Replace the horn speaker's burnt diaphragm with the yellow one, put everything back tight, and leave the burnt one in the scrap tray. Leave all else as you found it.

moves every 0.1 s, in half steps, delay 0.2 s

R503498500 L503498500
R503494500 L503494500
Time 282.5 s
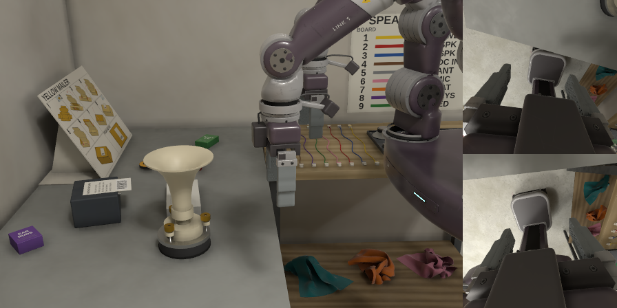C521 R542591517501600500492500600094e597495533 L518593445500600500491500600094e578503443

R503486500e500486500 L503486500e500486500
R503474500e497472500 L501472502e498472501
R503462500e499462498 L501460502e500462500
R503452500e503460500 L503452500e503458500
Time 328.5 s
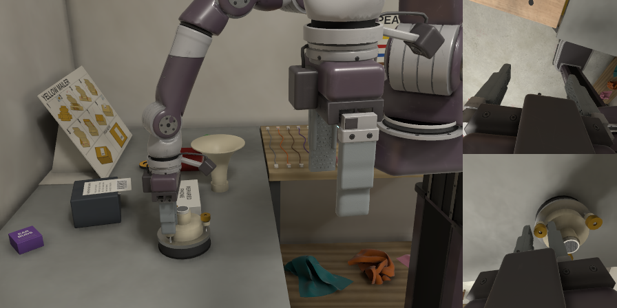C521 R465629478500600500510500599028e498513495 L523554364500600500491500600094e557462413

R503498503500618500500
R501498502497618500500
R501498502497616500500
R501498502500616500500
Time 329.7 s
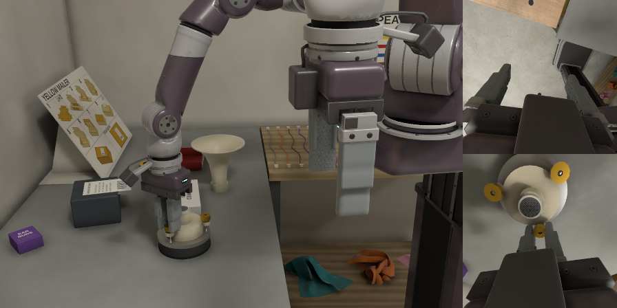C521 R465629478500600500589500454020e498513496 L523554364500600500491500600094e557462413

R501498502500382500500
R501498502501384502500
R501498502501384502500
R501498502501382502500
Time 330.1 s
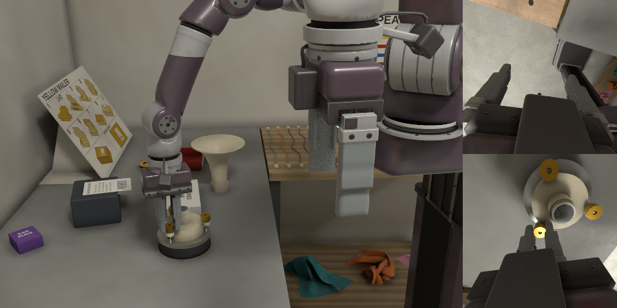C521 R465629478500600500591500541020e498513496 L523554364500600500491500600094e557462413

R501498502501382502500
R501498502501384502500
R501498502501384502500
R501498502501384502500
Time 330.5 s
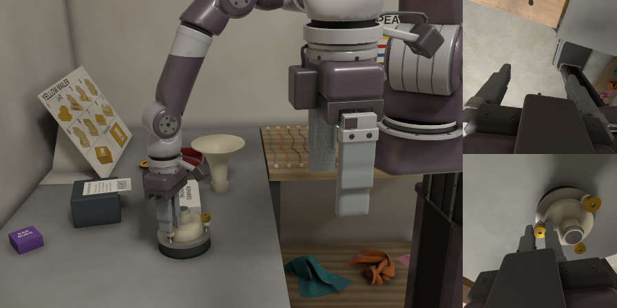C521 R465629478500600500525500597020e498513496 L523554364500600500491500600094e557462413

R501498502501384502500
R501498502501382502500
R501498502501382502500
R501498502501384502500
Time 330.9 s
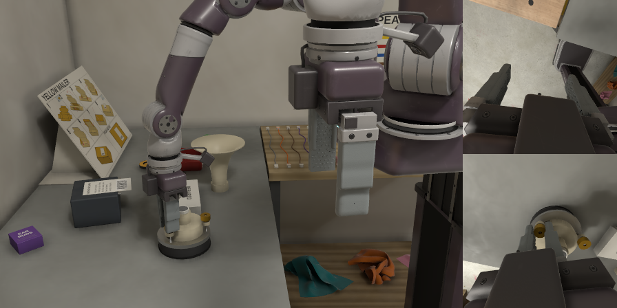C521 R465629478500600499441500580020e498513496 L523554364500600500491500600094e557462413

R501498502501384502500
R501498502503382503500
R501498502503382503500e496496495 Le500502500
R503498500501384502500
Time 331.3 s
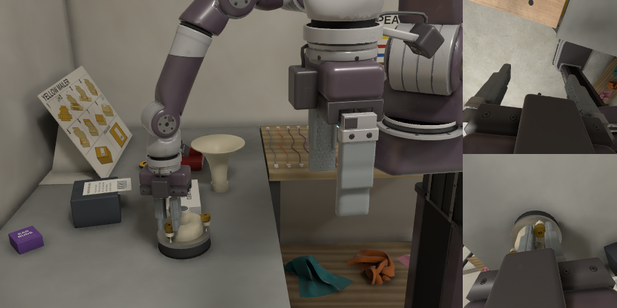C521 R465629478501600499400501504020e498513496 L523554364500600500491500600094e557462413

R503498500498384501500
R503498500498384501500
R503498500501382502500
R503498500501382502500
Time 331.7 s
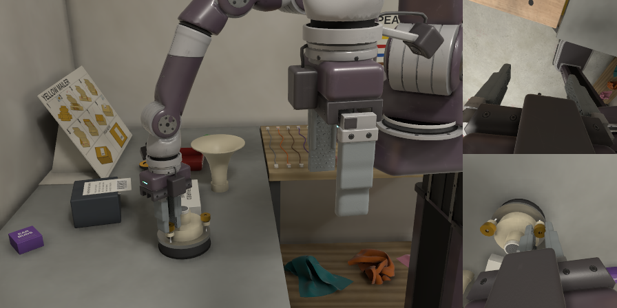C521 R465629478500600500427500432020e498512495 L523554364500600500491500600094e557462413

R503498500500392500500
R501498502500434500500
R501498502500478500500
hold
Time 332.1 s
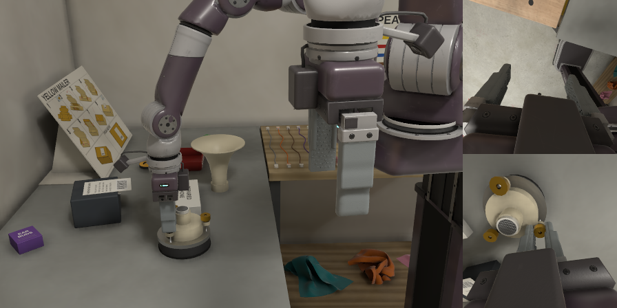C521 R465629478500600500516500401020e498512495 L523554364500600500491500600094e557462413

hold
R503498500498550501510
R503498500498600501508
R503500503499616498500
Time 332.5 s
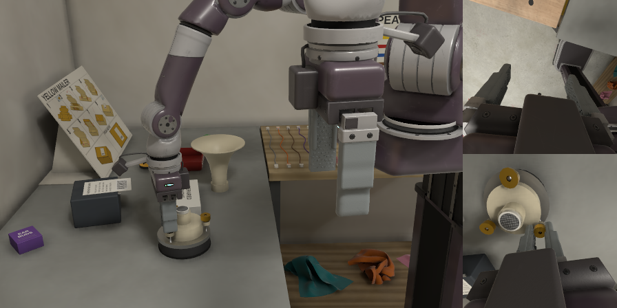C521 R465629478500600500526500403020e498512495 L523554364500600500491500600094e557462413

R503500503499616498500
R503498503499616498500
R501498502499618498500
R501498502500618500500
